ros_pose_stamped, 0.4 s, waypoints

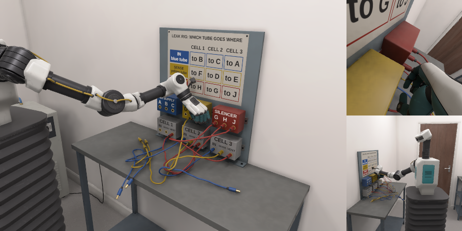R 499 -671 179, 19 -5 -98, -26 -97 0, 2, tips 18 34 106, 18 60 107, 6 43 74, -10 40 66, -21 39 59. Base. Camera -557 -994 636, 86 37 -36, 40 -91 1
pose: {position: {x: 0.4987, y: -0.6709, z: 0.1790}, orientation: {x: 0.987, y: -0.130, z: 0.099, w: 0.011}}
gripper: {position: 0.0025}
thumb: {thumb_x: 0.0177, thumb_y: 0.0341, thumb_z: 0.1061}
index: {index_x: 0.0185, index_y: 0.0599, index_z: 0.1074}
middle: {middle_x: 0.0063, middle_y: 0.0432, middle_z: 0.0740}
ring: {ring_x: -0.0098, ring_y: 0.0401, ring_z: 0.0658}
little: {little_x: -0.0209, little_y: 0.0393, little_z: 0.0592}
base: {forward: 0.0000, left: 0.0000, turn_left: 0.000}

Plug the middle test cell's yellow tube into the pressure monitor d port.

pose: {position: {x: 0.4265, y: -0.6344, z: 0.1666}, orientation: {x: 0.991, y: -0.130, z: 0.017, w: 0.003}}
gripper: {position: 0.0029}
thumb: {thumb_x: 0.0177, thumb_y: 0.0334, thumb_z: 0.1064}
index: {index_x: 0.0185, index_y: 0.0603, index_z: 0.1076}
middle: {middle_x: 0.0063, middle_y: 0.0433, middle_z: 0.0744}
ring: {ring_x: -0.0103, ring_y: 0.0402, ring_z: 0.0651}
little: {little_x: -0.0206, little_y: 0.0393, little_z: 0.0594}
